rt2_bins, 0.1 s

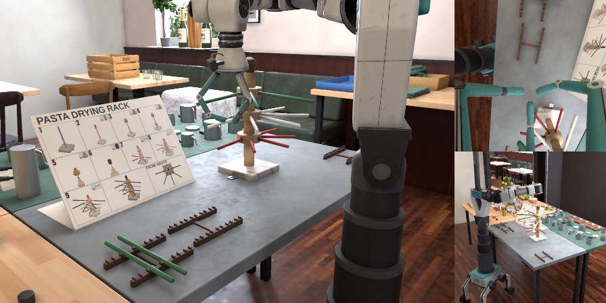R 345 -142 224, 1 -3 -100, 70 -72 3, 25, tips 0 -18 168, 17 10 167, -16 10 168. Base. Camera 81 817 470, 26 -92 -29, -96 -27 -1

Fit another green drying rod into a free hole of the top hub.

0 134 146 116 127 128 111 219 128 128 128 128 128 128 128 128 128 128 128 128
